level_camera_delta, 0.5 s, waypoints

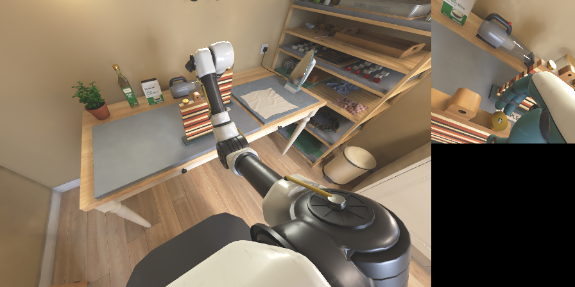R -29 376 602, 0 100 0, -34 0 94, 34, tips 15 22 125, 24 72 126, 6 72 125, -10 41 64, -21 39 58. Base. Head -29 49. Camera 666, 1 78 63, 100 -2 0

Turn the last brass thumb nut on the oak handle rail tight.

R501471501500496500502t500499500i500501500m500500500r500500501l500500502 B500500500
